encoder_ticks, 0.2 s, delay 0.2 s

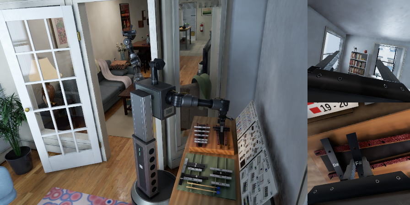R joints 77 43 -99 78 -70 -6 -1, 565 -381 87, 0 0 -100, -81 -58 0, 21. L joints 126 50 -5 54 -59 81 140, 175 491 1027, -63 -71 33, -75 66 -3, 110. Torso joints 803. Base. Camera -1086 -1409 1241, 57 71 -40, 76 -64 -6
2926,2534,923,2934,1252,1979,2041,21,3478,2622,1987,2665,1381,2968,3637,110,803,0,0,2048

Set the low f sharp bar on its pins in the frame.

2913,2528,920,2919,1267,1977,2029,12,3478,2622,1986,2665,1381,2968,3637,110,803,0,0,2048
